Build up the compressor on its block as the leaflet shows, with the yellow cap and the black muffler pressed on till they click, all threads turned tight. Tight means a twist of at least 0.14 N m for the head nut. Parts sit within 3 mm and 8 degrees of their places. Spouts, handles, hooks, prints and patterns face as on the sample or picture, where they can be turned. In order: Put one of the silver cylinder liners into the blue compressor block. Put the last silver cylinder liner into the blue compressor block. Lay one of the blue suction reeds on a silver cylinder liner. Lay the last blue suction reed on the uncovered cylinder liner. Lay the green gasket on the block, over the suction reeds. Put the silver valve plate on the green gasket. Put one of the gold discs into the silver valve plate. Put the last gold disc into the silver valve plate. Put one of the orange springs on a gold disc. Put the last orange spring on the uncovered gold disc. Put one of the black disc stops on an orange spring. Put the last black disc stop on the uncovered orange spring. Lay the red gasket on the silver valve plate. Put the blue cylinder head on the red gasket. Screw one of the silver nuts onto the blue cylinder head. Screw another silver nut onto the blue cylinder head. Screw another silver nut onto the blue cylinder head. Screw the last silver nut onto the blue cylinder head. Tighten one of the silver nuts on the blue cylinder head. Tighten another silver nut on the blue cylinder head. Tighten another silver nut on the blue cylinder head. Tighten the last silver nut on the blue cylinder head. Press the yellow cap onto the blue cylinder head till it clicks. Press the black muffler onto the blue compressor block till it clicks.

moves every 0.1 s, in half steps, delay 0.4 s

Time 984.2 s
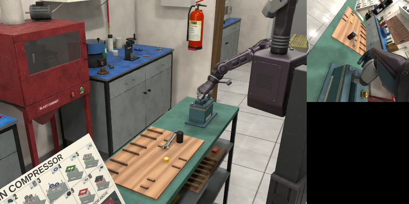C523 R566661627490598515421501439010t514524591i514555592m505537562r492534555l482533550e648590641

R500506498502528500500
R500506496502532500500
R500508496500536500500
R500510498500538500500
R500510498500534502500
R500510498500526502500
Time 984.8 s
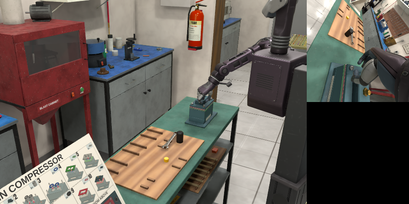C523 R566662627492598517413501450010t514524591i514555592m505537562r492534555l482533550e648589641

R500516498500516500500
R498522498500508500500
R498516498
hold
R500500498
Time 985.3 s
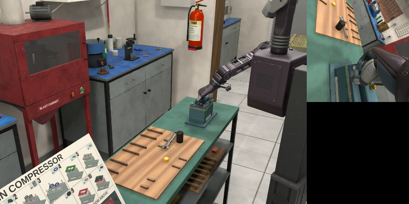C523 R567665627496598518403501476010t514524591i514555592m505537562r492534555l482533550e649595641

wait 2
Rt501505500i501495500
hold
Ri501495500
Rt500498500i500499500
Rt500503497i500495497m500500499r500500499l500500499
Rt501510494i502489493m500500497r500500498l500500498
